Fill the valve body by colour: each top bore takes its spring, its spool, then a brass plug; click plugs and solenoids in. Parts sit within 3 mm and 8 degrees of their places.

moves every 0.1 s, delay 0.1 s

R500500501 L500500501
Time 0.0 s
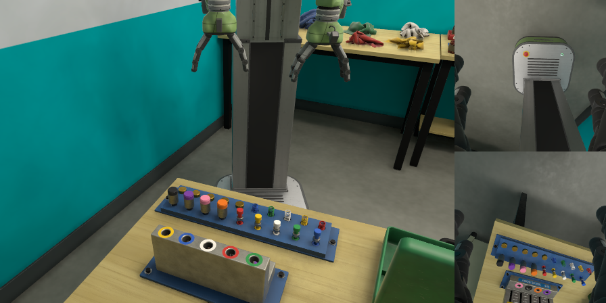C531 R495572493500600500600500500126t518426647i518574647m482574647r482426647e490536565 L565577485500600500400500500126t518574647i518426647m482426647r482574647e588539555

R499504499500503500500t500506500i500494500m500494500r500506500
R498511497500508500500t500512500i500489500m500489500r500511500
R498518495500513500500t500511500i500489500m500489500r500511500
R497523493500516500500t500509499i500490499m500490499r500510499e501518495
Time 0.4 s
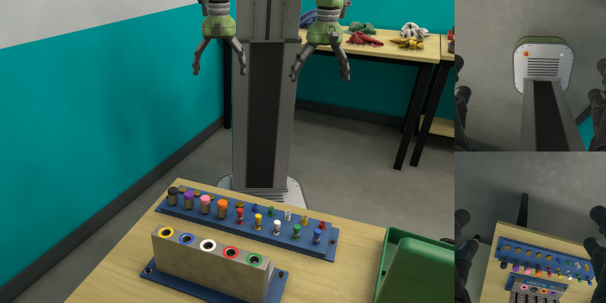C531 R494574492500600500600500495119t518433647i518567647m482567647r482433647e490538564 L565578485500600500400500500126t518574647i518426647m482426647r482574647e588539555

R496526491500518500500t500506500i500489500m500489500r500511500
R496528491499519500500t500505500i500489500m500489500r500511500e500516496 Le500499500
R496527491499520500500t500505500i500488500m500488500r500512500
R496528492499520500500t500507500i500489500m500489500r500511500
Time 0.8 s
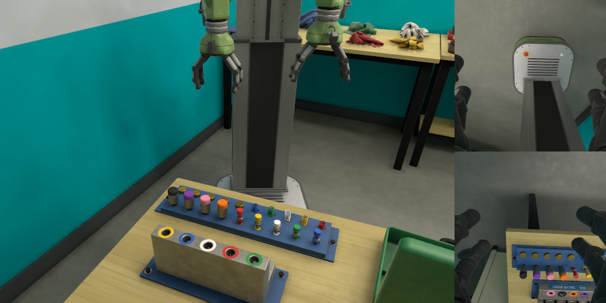C531 R492587488500600501594500467093t518443647i518552647m482552647r482448647e490546561 L565578485500600500400500500126t518574647i518426647m482426647r482574647e588539555

R496527492499519500500t500508500i500489500m500489500r500511500
R496527492500519500500t500508500i500488500m500488500r500512500
R496528491500519500500t500509500i500488500m500488500r500512500
R496528491499520500500t500509500i500488500m500488500r500512500
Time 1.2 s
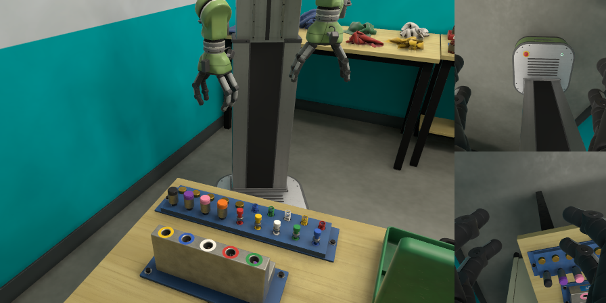C531 R491597485500600501583500445072t518452647i518540647m482540647r482460647e490553559 L565578485500600500400500500126t518574647i518426647m482426647r482574647e588539555

R496527492499519500500t500509500i500488500m500488500r500512500
R496526492499519500500t500511500i500488500m500488500r500512500 L500499501
R497522493500517500500t500512500i500494500m500494500r500506500
R498517495500513500500t500512500i500494500m500494500r500506500
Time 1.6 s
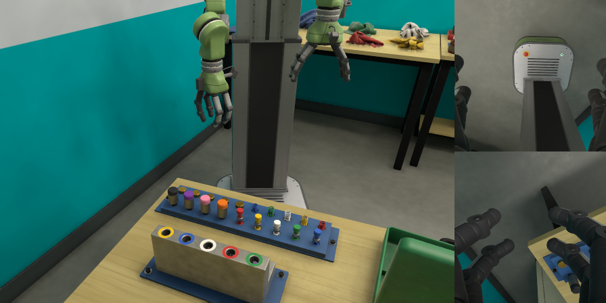C531 R489610480500600500562500422043t518466647i518524647m482524647r482476647e490559556 L565577485500600500400500500126t518574647i518426647m482426647r482574647e588538555

R499510498499507500500t500512500
Rt500506498i500488496m500488496r500512496
Rt500521491i500467484m500467484r500533484
Rt500503499i500496499m500496499r500504499
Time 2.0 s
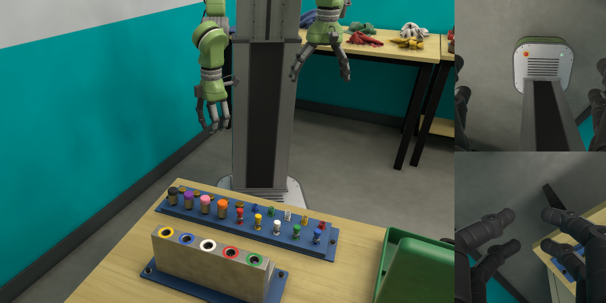C531 R489614479500600500555500416020t518479646i518515645m482515645r482485645e490561555 L565577485500600500400500500126t518574647i518426647m482426647r482574647e588538555

Rt500514496i500485494m500485494r500515494
Rt500493504i500518507m500513505r500487505
hold
hold
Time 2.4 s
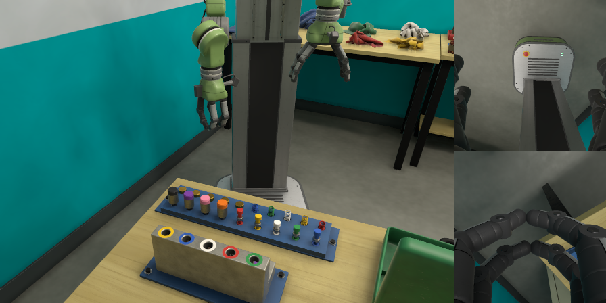C531 R489614479500600500555500416006t518486644i518508643m482510644r482490644e490561555 L565577485500600500400500500126t518574647i518426647m482426647r482574647e588538555

hold
R500499502
hold
hold
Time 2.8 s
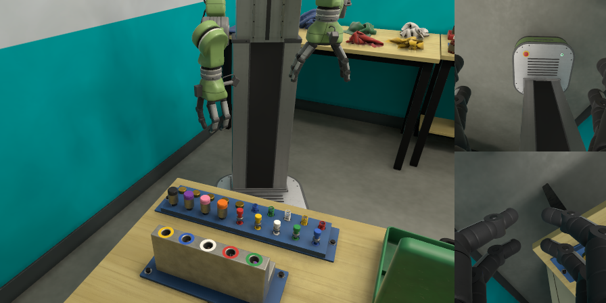C531 R489614479500600500555500416022t518481646i518519646m482519646r482481646e490561555 L565577485500600500400500500126t518574647i518426647m482426647r482574647e588538555

B501500501
B506501506
B515502514
B527504524
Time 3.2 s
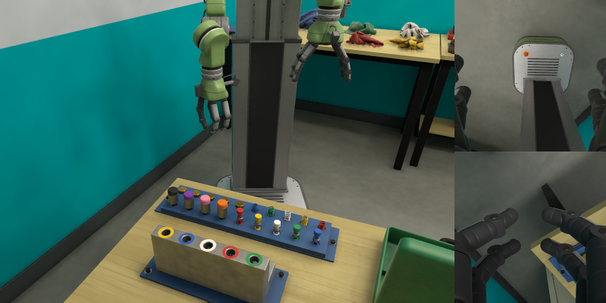C531 R490614478501600499556499417022t518481646i518519646m482519646r482481646e490561554 L566577485500600500400500499126t518574647i518426647m482426647r482574647e588538554

B537506533
B545508541
B551509546
B555509550
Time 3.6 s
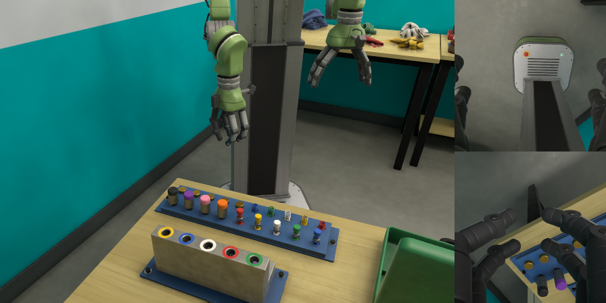C531 R503614457501600500564499423022t518481646i518519646m482519646r482481646e495561536 L578577471500600500401500489126t518574647i518426647m482426647r482574647e592538545

B557510552
B556510553
B555510551
B551509547
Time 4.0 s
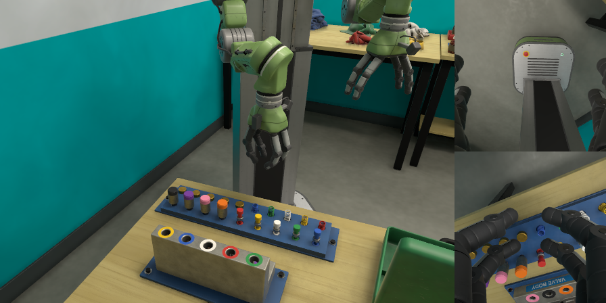C531 R527614429501600500575500434022t518481646i518519646m482519646r482481646e507561507 L599577455500600500403500474126t518574647i518426647m482426647r482574647e601538530

B545508541
B537506534
B527504526
B516503516
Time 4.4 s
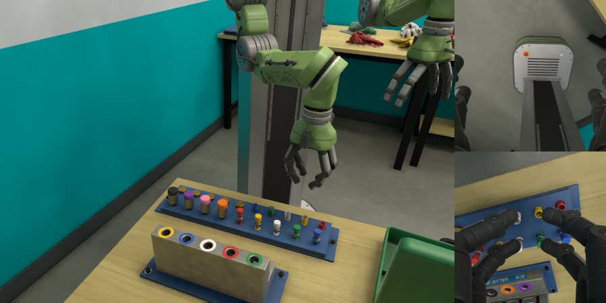C531 R548614410500600500582500442022t518481646i518519646m482519646r482481646e519561484 L617578444500600500407500463126t518574647i518426647m482426647r482574647e611538519

B507501506
hold
hold
hold
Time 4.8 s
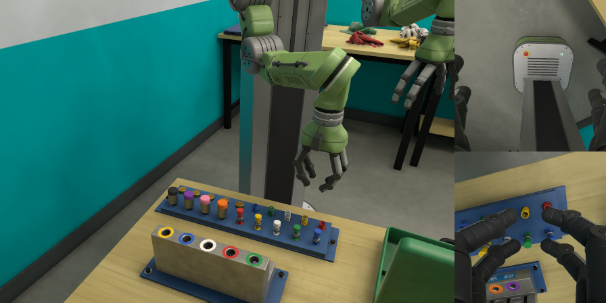C531 R551614409500600500583500444022t518481646i518519646m482519646r482481646e522561480 L619577444500600500408500462126t518574647i518426647m482426647r482574647e613538517

hold
hold
hold
hold
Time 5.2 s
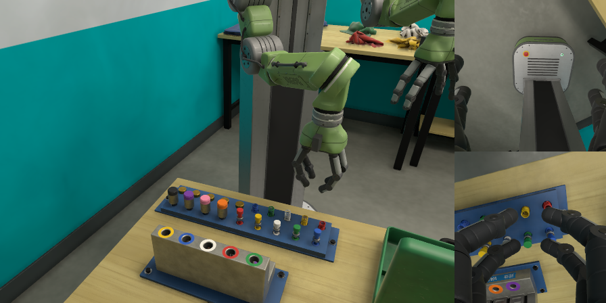C531 R551614408500600500583500444022t518481646i518519646m482519646r482481646e523561479 L619578443500600500408500462126t518574647i518426647m482426647r482574647e613538516

hold
hold
R500500501500501500500
R503502499501504499500
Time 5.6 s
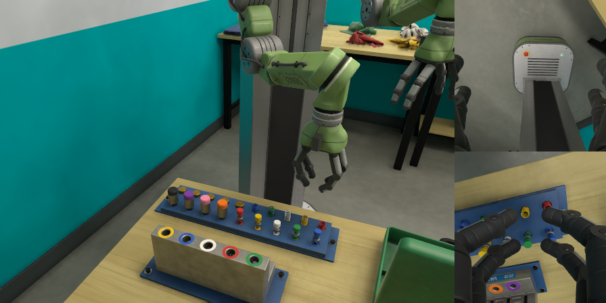C531 R551614408501600500583500444022t518481646i518519646m482519646r482481646e523561479 L619577443500600500408500462126t518574647i518426647m482426647r482574647e613538516

R506504497501508499500
R509506495502512498500
R511508495502515497500
R510511496503517497500
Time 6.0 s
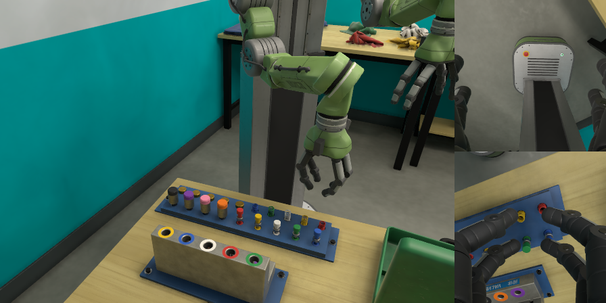C531 R553616407502600502576500436022t518481646i518519646m482519646r482481646e524562477 L619577443500600500408500462126t518574647i518426647m482426647r482574647e613538516

R509513496503517498500
R509519496502514498500
R510527496501511498500
R507534498
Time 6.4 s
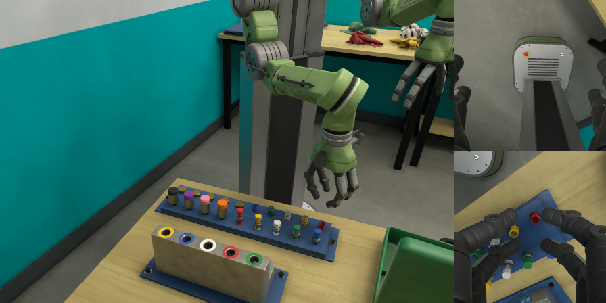C531 R558623405506600505558500419022t518481646i518519646m482519646r482481646e525563473 L619577443500600500408500462126t518574647i518426647m482426647r482574647e613538516

R503536499
R501531500
R500522501
R500511501
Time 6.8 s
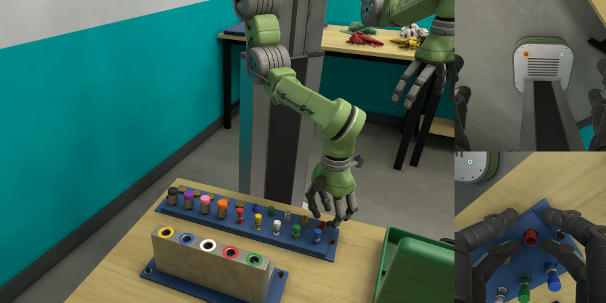C531 R560637404507600505555501417022t518481646i518519646m482519646r482481646e526566471 L619577443500600500408500462126t518574647i518426647m482426647r482574647e613538516

hold
hold
hold
R499500501t500504500i500496500m500496500r500504500
hold
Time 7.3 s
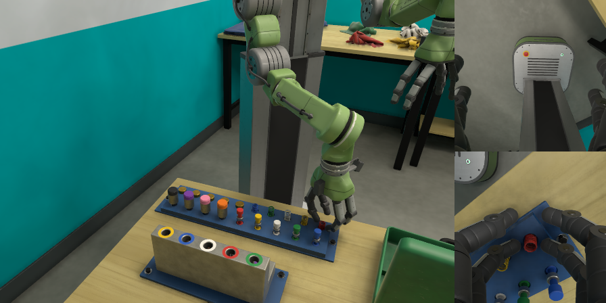C531 R560639404507600505555500417022t518481646i518519646m482519646r482481646e526566471 L619577443500600500408500462126t518574647i518426647m482426647r482574647e613538516

R499500502500499500500t500504500m500496500r500504500
R500500502500498500500t500504500i500496500m500496500r500504500
Rt500504500i500496500m500496500r500504500
R500499501500499500500t500504500i500496500m500501500r500504500
